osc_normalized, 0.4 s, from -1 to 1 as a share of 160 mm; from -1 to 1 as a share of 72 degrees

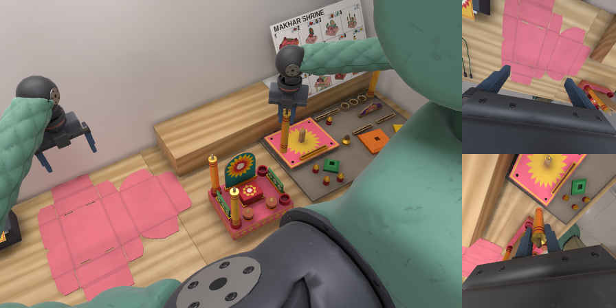R 644 -304 249, 0 -1 -100, -70 -71 1, 24. L 809 302 318, 0 0 -100, 0 -100 0, 110. Base. Camera 7 294 1043, 57 -35 -74, -56 -83 -4

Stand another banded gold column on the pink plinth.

[-0.013, 0.478, -0.038, 0.000, 0.000, 0.000, 0.99, 0.002, 0.006, -0.003, 0.000, 0.000, 0.000, -1.00, 0.000, 0.000, 0.000]
